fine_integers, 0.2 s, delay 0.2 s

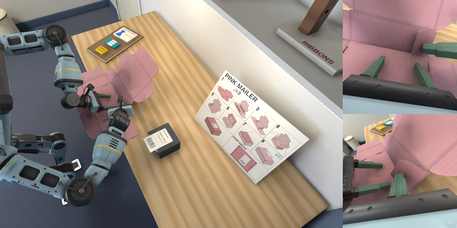R 556 -82 806, 25 82 -51, 96 -28 2, 0. L 510 -23 778, 81 1 -59, 1 -100 0, 76. Base. Camera 482 -763 1694, 26 48 -84, 88 -47 0
55586,-8245,80574,-18471,-14001,-10729,0,51032,-2332,77777,-27894,-176,-14234,7646,0,0,0

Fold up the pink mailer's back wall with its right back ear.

56428,-7631,79781,-18631,-13848,-10798,8,51008,-2129,76621,-27920,15,-13719,7647,5,0,1
